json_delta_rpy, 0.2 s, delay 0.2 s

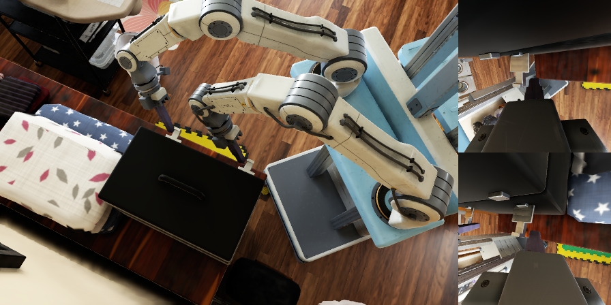R 749 -262 148, -12 56 -82, 61 -61 -50, 0. L 580 -93 150, -25 45 -86, 61 -61 -50, 0. Camera 729 206 1104, -12 -32 -94, -94 34 0

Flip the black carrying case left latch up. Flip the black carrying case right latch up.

{"right": {"position": {"x": -1.2, "y": 2.0, "z": 13.3}}, "left": {"position": {"x": -0.6, "y": 1.0, "z": 13.7}}}
